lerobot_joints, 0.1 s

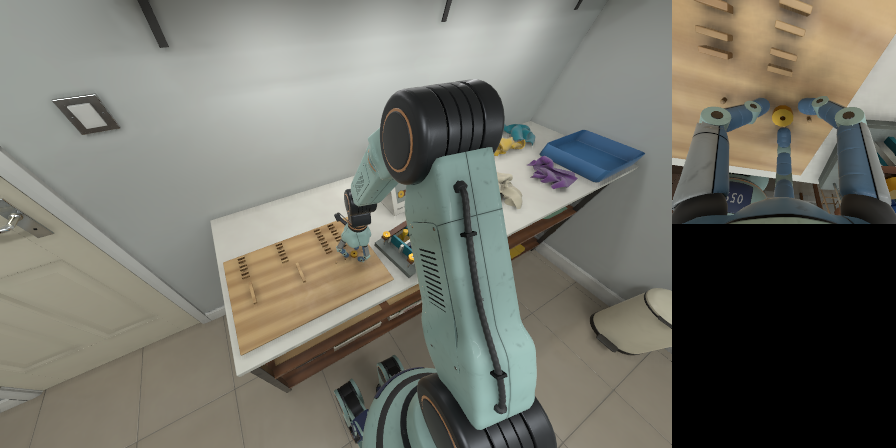R joints 10 28 114 3 29 92, 419 -76 823, 1 0 -100, -24 -97 0, 39, tips 0 -27 147, 24 14 146, -24 14 147. Torso joints 240. Base. Head -26 49. Camera 45 176 1485, 60 -29 -75, -43 -90 0
{"j1.pos": 9.6, "j2.pos": 27.9, "j3.pos": 113.9, "j4.pos": 3.0, "j5.pos": 28.6, "j6.pos": 92.1, "grip.pos": 27, "thumb_x.pos": 0.0, "thumb_y.pos": -27.4, "thumb_z.pos": 146.8, "index_x.pos": 23.5, "index_y.pos": 13.6, "index_z.pos": 146.2, "middle_x.pos": -23.7, "middle_y.pos": 13.7, "middle_z.pos": 146.6, "t1.pos": 239.9, "forward.pos": 0.0, "left.pos": 0.0, "turn_left.pos": 0.0, "pan.pos": -25.7, "tilt.pos": 48.6}

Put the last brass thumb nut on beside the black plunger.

{"j1.pos": 9.6, "j2.pos": 27.8, "j3.pos": 114.0, "j4.pos": 3.0, "j5.pos": 28.6, "j6.pos": 92.1, "grip.pos": 22, "thumb_x.pos": 0.0, "thumb_y.pos": -21.4, "thumb_z.pos": 146.8, "index_x.pos": 19.5, "index_y.pos": 11.6, "index_z.pos": 146.2, "middle_x.pos": -19.7, "middle_y.pos": 10.7, "middle_z.pos": 146.6, "t1.pos": 239.9, "forward.pos": -0.1, "left.pos": -0.1, "turn_left.pos": 0.0, "pan.pos": -25.9, "tilt.pos": 48.7}
